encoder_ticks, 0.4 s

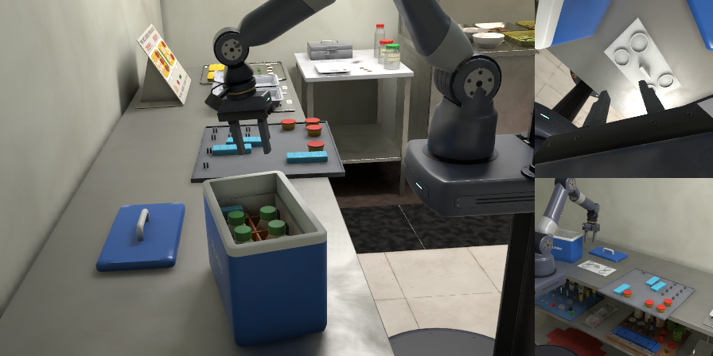R joints -4 43 76 0 70 -62, 528 36 194, -16 -1 -99, 90 -40 -14, 50. Torso joints 582. Base. Camera 542 1224 629, -3 -92 -39, -100 5 -4
2000,2534,2917,2052,2846,1339,50,582,0,0,2048

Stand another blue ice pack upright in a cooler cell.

2123,2562,2929,2024,2871,1398,50,582,0,0,2048
